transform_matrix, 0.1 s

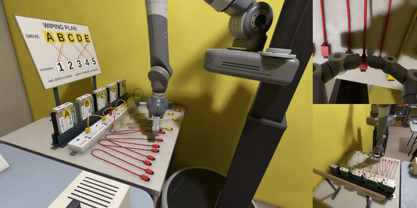R 310 215 45, 4 -5 -100, 57 -82 6, 7, tips 0 -18 158, 30 114 166, 0 13 160, -30 115 165. Base. Camera -53 755 454, 52 -76 -39, -80 -59 8
matrix: 0.820 0.572 0.038 0.310 0.573 -0.818 -0.048 0.215 0.004 0.061 -0.998 0.045; gripper: 0.007; thumb: 0.000 -0.018 0.158; index: 0.030 0.114 0.166; middle: 0.000 0.013 0.160; ring: -0.030 0.115 0.165
base: 0.000 0.000 0.000

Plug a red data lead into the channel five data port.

matrix: 0.819 0.572 0.035 0.310 0.573 -0.818 -0.050 0.215 0.000 0.061 -0.998 0.061; gripper: 0.000; thumb: 0.000 -0.012 0.155; index: 0.030 0.117 0.164; middle: 0.000 0.003 0.155; ring: -0.030 0.111 0.168
